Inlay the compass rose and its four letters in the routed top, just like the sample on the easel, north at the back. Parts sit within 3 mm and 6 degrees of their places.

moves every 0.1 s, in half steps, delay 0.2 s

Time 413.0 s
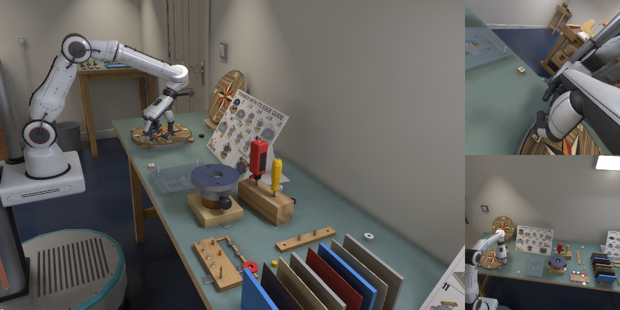C524 R430637594507600498425504434016t524541654i524594656m509562605r486557593l469555584e357541581

R504500397486516505500
R505506409488514504500
R504514422490512502500
R501520443492510503500
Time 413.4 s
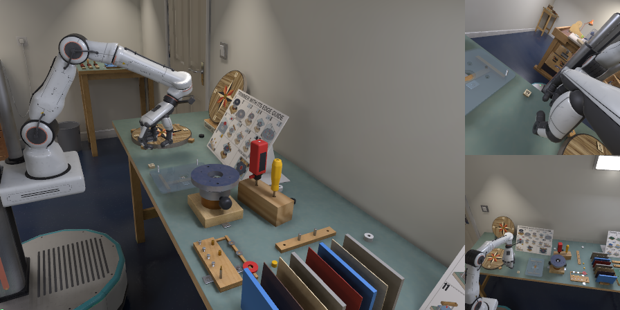C524 R430637570503599490417497444016t524541654i524594656m509562605r486557593l469555584e359541575

R500524461
R500522478496504501500
R499516491
R500506497
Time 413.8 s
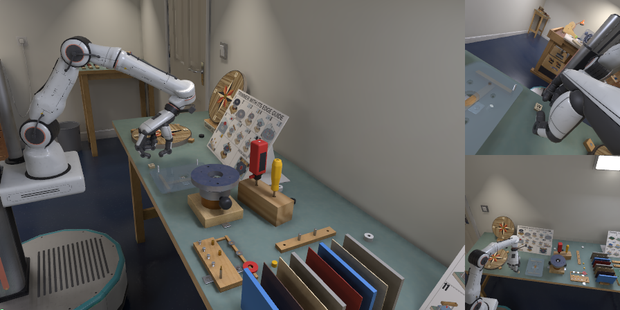C524 R431641556500599486413492450016t524541654i524594656m509562605r486557593l469555584e363543571

hold
hold
hold
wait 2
R498500501
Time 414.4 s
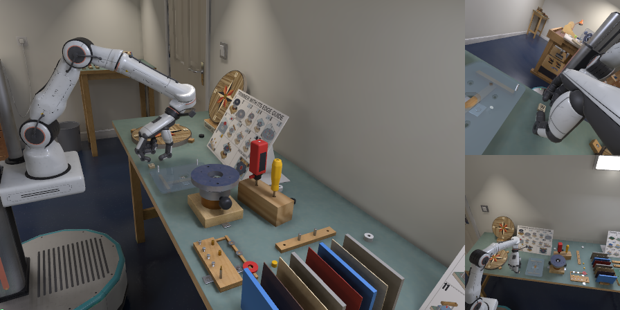C524 R431643555500599484413492451016t524541654i524594656m509562605r486557593l469555584e364544571

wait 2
R497498500
hold
R496500501
R483506500
R472512498502502499500
R476516497
R490516500
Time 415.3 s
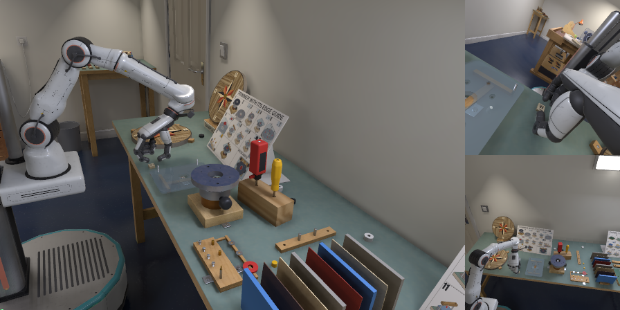C524 R429645555499599484413492452016t524541654i524594656m509562605r486557593l469555584e363543571

R497514500
R497510500
R497504500
hold
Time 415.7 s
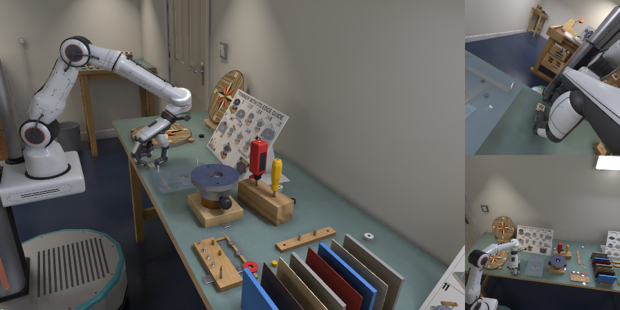C524 R427648555500599485413492452016t524541654i524594656m509562605r486557593l469555584e362542571

hold
Rt500506500i500496500
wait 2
Ri500496500
hold
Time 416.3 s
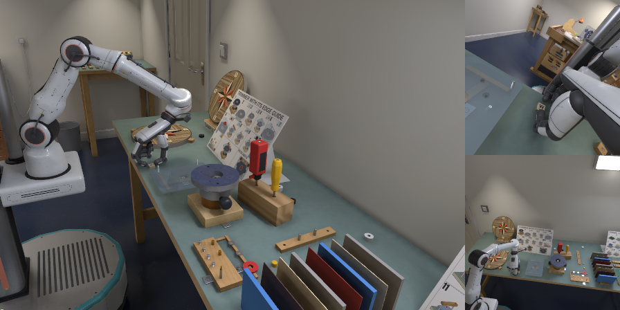C524 R427648555500599485413492452010t524546654i524591657m509562605r486557593l469555584e363543571

Rt500501500i500496500
Rt500502500i500496500
Rt500503500i500496500
Rt500503500i500496500
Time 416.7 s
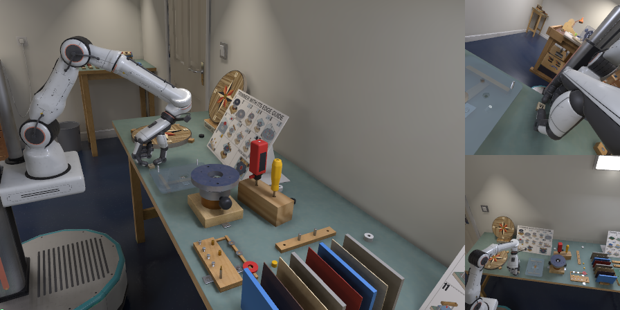C524 R427648555500599485413492452006t524547654i525587657m509562605r486557593l469555584e363543571

Rt500500499i500499498
Rt501501498i501497497m500500496r500501496l501501497
Ri501497498r500500496l501501496
Rt501503499i501496500m500500495r500500496
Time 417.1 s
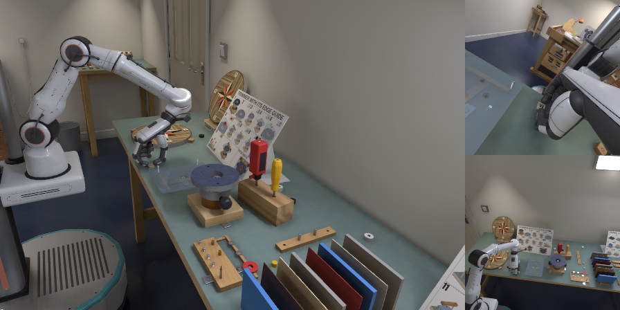C524 R427648555500599485413492452005t524548655i525585657m509562605r486557593l469555584e363542571

Rt500504499m500500496r500500496l500501497
Ri500497499m500500496r500500496l500501497
Rm500500496r499501497l500501497
hold
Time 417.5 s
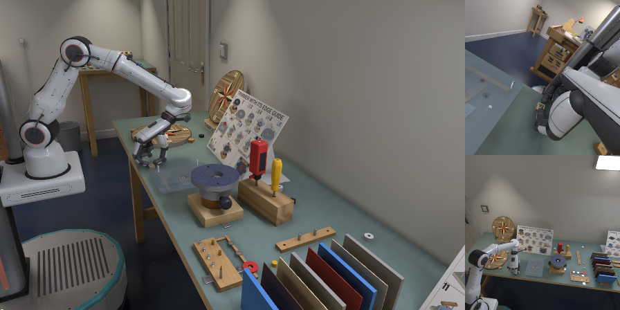C524 R427648555500599485413492452005t525547655i526584657m509562599r486557588l470556580e363543571

R499494498m500500498r499502498
R499488498
R498478504500496500500
R495468513500490500500
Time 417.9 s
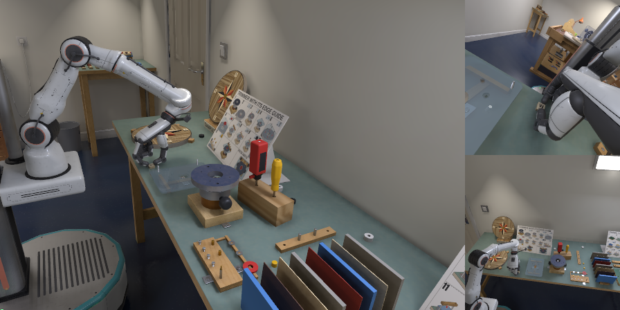C524 R427648555500599485413492452005t524547655i525585657m509562595r486558585l469557577e362542571

R492464527499478498500
R490468541499466498500
R487476558499456498500
R485484569500446497500
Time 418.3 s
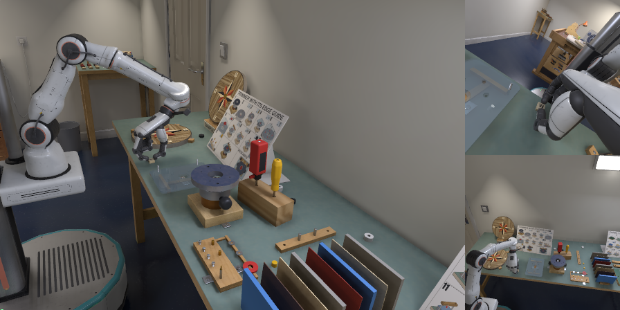C524 R426642558501599485417493445005t524547655i525585657m509562595r485559584l469557577e358540572

R482492576500438497500
R482496579500434497500
R481496581502434496500
R481498581502434496500
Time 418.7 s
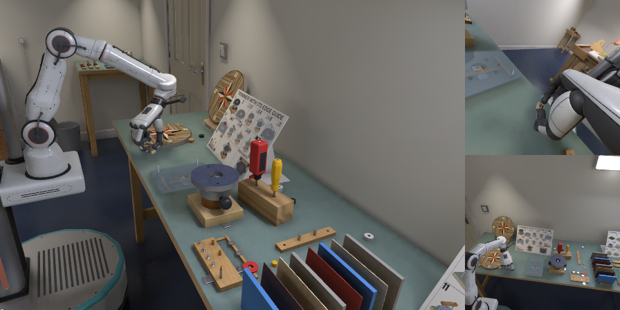C524 R424639573509599487445494417005t524547655i525585657m509562594r485559584l469557577e346535576

R481498581503432498500
R483498580503432498500
R485498579506434498500
R485498579506434498500
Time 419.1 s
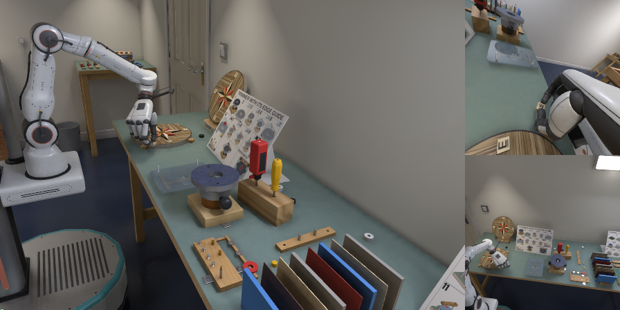C524 R420639591517598493492494400005t524548655i525585657m509562594r485559584l469557577e333532575

R485498579506434498500
R486498581507432500500
R486498578506432501500
R487496580506432501500
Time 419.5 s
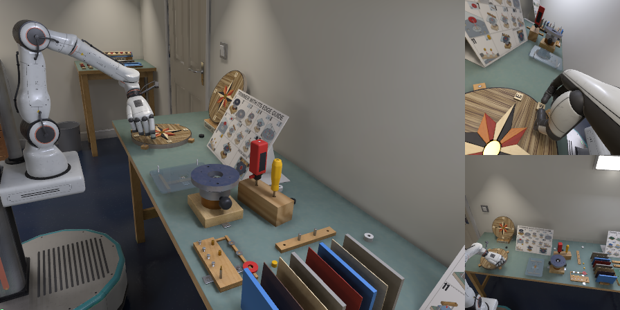C524 R417639609519598505542496409005t524548655i525585657m509562594r485559584l469557577e323530569

R487496580507432500500
R489498578507434500500
R490498580506432501500
R491498582507432503500
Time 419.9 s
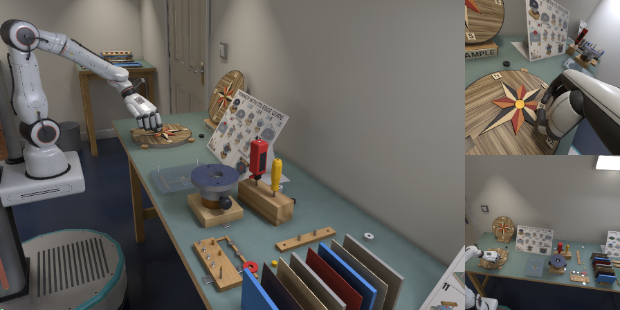C524 R414639628513598515581498441005t524548655i525585657m509562594r485559584l469557577e317530563

R490498580507432503500
R491498577505436504500
R492496569505444504500
R497496558507452503500
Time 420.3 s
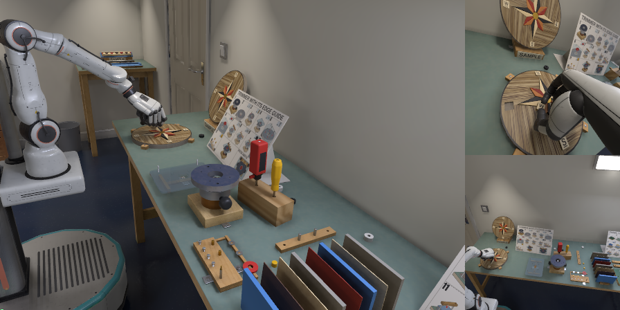C524 R410639646502598521599501489005t524548655i525585657m509562594r485559584l469557577e316530562

R501498546506460501500
R502500535506470501500
R500504524504480502500
R500506517503486500500
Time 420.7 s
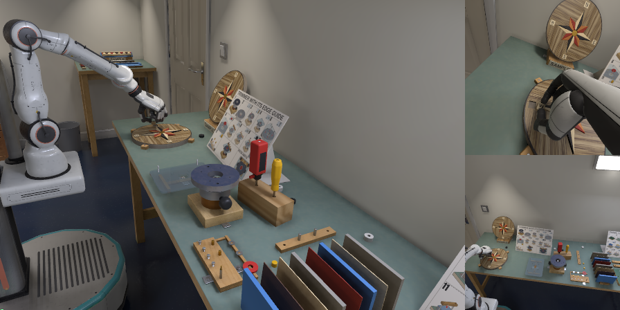C524 R408639660492598521596502526005t524548655i525585657m509562594r485559584l469557577e319530566

R501506512503490500500
R502508506503492500500
R502506503
hold
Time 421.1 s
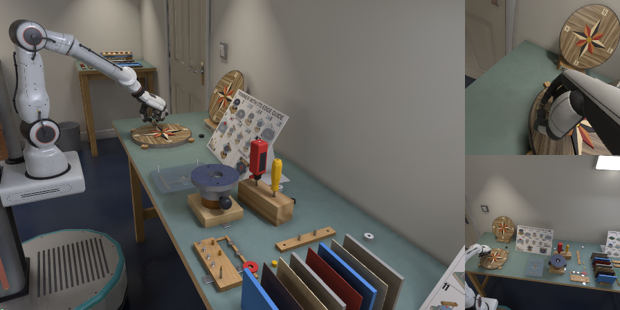C524 R407640664489597520592502539005t524548655i525585657m509562594r485559584l469557577e322530569

hold
R499498498
hold
hold
R502500496501500504500
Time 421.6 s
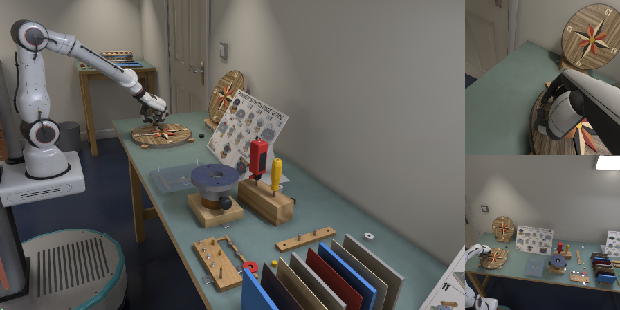C524 R407641665489597521591502540005t524548655i525585657m509562594r485559584l469557577e323530569

R505504497503498508500
R508506497
R508506497502498503500
R505504497
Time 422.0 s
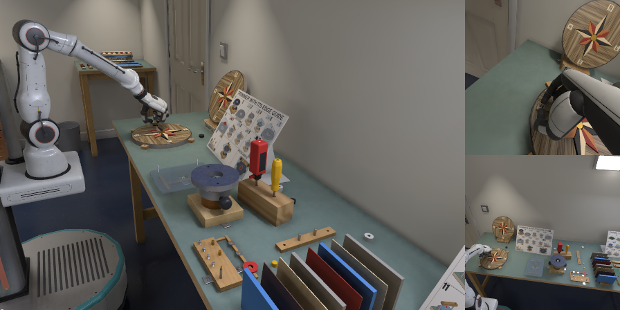C524 R408642665485596522591505541005t524548655i525585657m509562594r485559584l469557577e323530570

R502504496
R500504497499500496500
R499504498496500488500
R497502500494502485500
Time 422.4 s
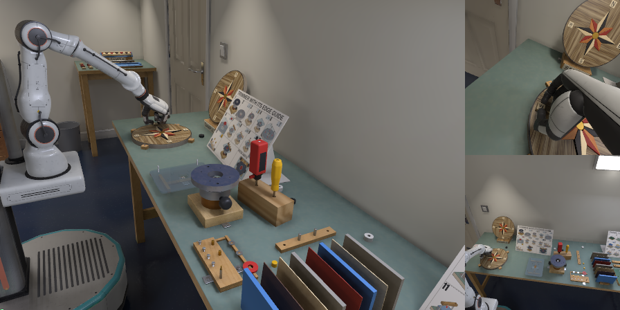C524 R409643665484596522591505542005t524548655i525585657m509562594r485559584l469557577e325530571

R493500500493500483500
R493502500496500483500
R496502501498500490500
hold
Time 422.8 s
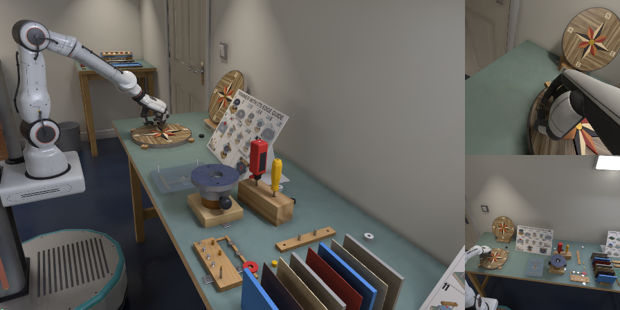C524 R409644665495598518591497542005t524548655i525585657m509562594r485559584l469557577e323530570

hold
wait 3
R500498497
hold
hold
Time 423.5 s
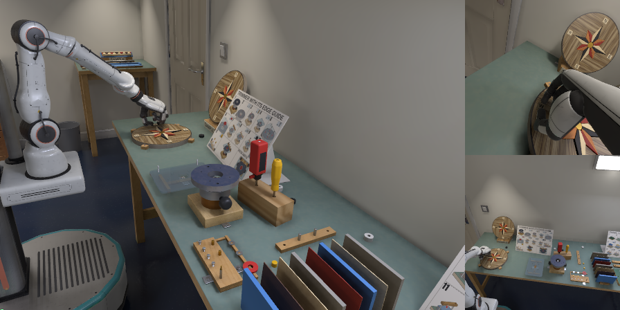C524 R409645665498598517591494541005t524548655i525585657m509562594r485559584l469557577e323530570

hold
Rt500501499i500498499
Rt499500500i500499500
Rt500499500i500501500
Rt500498500i500502500
Rt501497500i500504500m500500501r500500501
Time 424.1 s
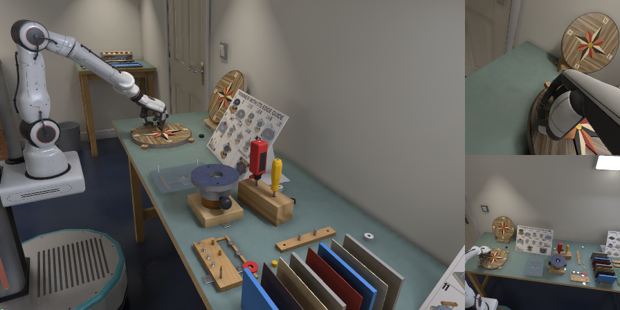C524 R409645664498598517591494541005t524547655i525585657m509562594r485559584l469557577e323530570

Rt500492500i499508500m500499505r500498504l501499503
Rt499488500i498512499m500499508r500497505l501498506
Rt497485507i497515505m499500507r500498505l501499506
R502494499t495486515i497516516m499501505r500500503l500500502
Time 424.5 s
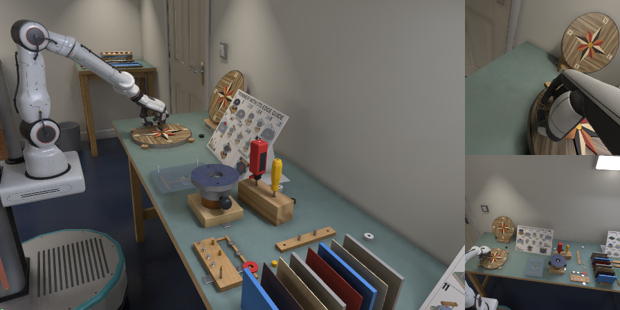C524 R409645664498598517591494541011t524543655i525590657m509562596r486558586l469557578e323530570

R499488498t498484520i499511518r500500503l500500502
R497482495t497473517i500515512m500500502r500500503
R495474496t499464510i500519506
R494458499t499461502i500519502r500501501l501500501
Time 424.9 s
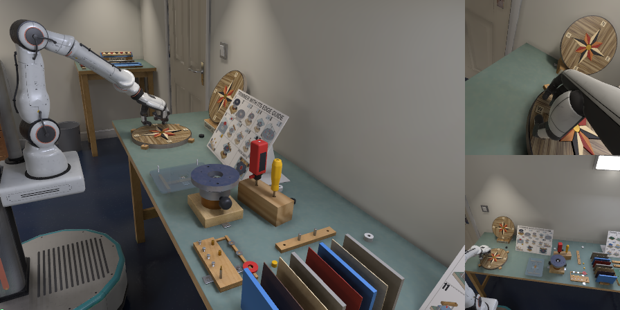C524 R409641665499598518591494542030t521535667i521610673m508562604r486557591l469556583e322530569

R494434509t503470497i500516500
R487412524t503487499i500511500
R480408538t500491499i500513499
R474424550t499497500i500511498
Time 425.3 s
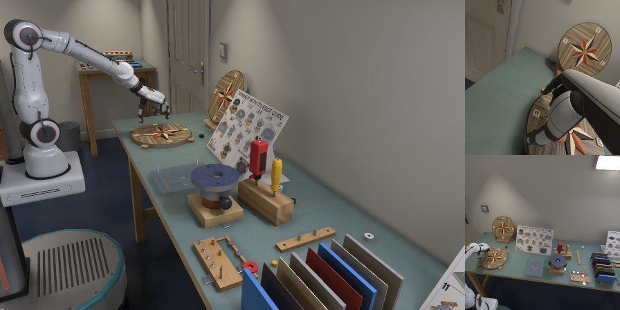C524 R408632666498598517591494541084t521492676i521633678m509562605r486557594l470556585e318530565

R472448554
R472476551
R478496542
R487510526
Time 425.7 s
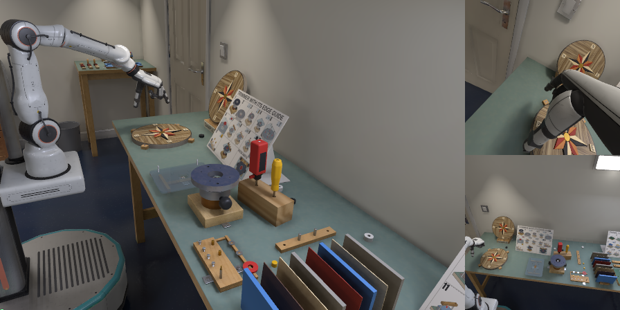C524 R403616676499598517591494541100t521484675i521648676m509562605r486557594l470556585e318530565

R492514510
hold
R499500498
hold
